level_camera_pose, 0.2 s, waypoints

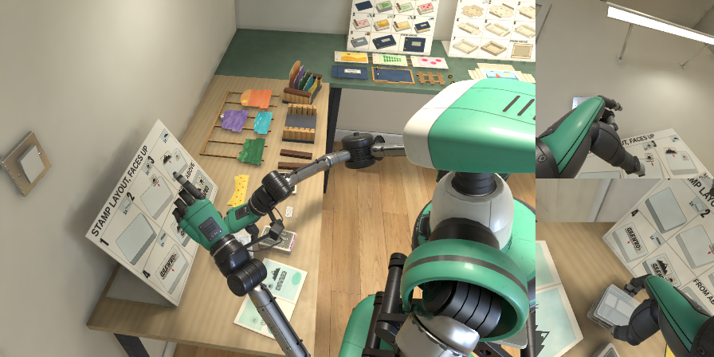R -79 846 613, 0 100 1, -98 0 -17, 56, tips 14 12 124, 23 82 125, 6 83 125, -10 43 56, -22 42 51. L -170 594 562, -50 25 82, 39 92 -4, 72, tips 15 12 123, 16 -106 123, 6 -43 74, -10 -40 66, -21 -39 60. Base. Camera 878, 0 70 72, 100 0 0
R480712403500600501402500483056t500500500i500500500m500500500r500500500l500500500 L458648391450525582539592496072t500500500i500500500m500500500r500500500l500500500 B500500500

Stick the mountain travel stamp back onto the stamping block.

R480712403501600501402501483041t504538490i499481497m499481495 L458648391450525582539592496071t500500499r500501499
